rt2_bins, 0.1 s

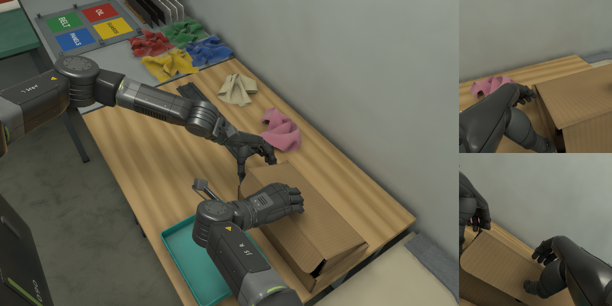R 541 -35 137, 48 0 -88, 88 -1 48, 43, tips 15 17 125, 21 76 125, 4 76 125, -13 76 122, -28 79 109. L 591 113 84, 1 -48 -88, -100 -4 2, 92, tips 19 8 124, 22 -99 125, 4 -99 125, -13 -100 122, -27 -97 106. Base. Camera 204 -342 841, 36 55 -76, 84 -54 0

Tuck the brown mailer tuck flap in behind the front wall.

0 129 128 129 128 124 129 149 128 128 128 128 128 128 128 128 128 128 128 128 128 128 128 128 128 128 128 128 128 19 128 128 128 128 128 128 128 128 128 128 128 128 128 128 128 128 128 128
